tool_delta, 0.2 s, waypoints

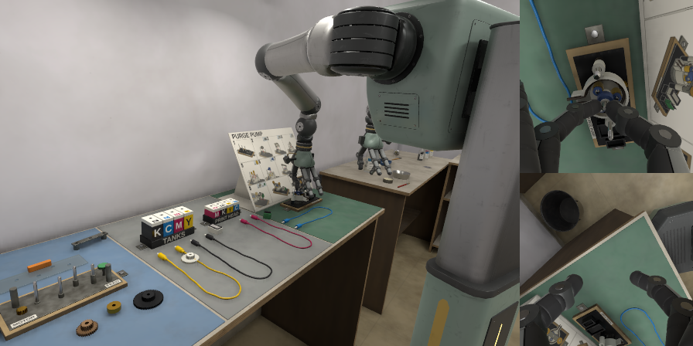R 453 279 1226, -1 100 1, 35 1 -94, 50, tips 0 -35 145, 23 103 129, 0 33 147, -23 101 131. L 176 353 1141, 0 100 0, -58 -1 81, 3, tips 0 8 144, 23 -90 139, 0 -13 146, -23 -92 138. Base. Camera 427, 2 26 97, 100 -7 0

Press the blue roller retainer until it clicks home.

R500499500500500500501t500500500i500500500m500500500r500502498 L501500499500500500498t500500500i500498499r500500500 B500500500
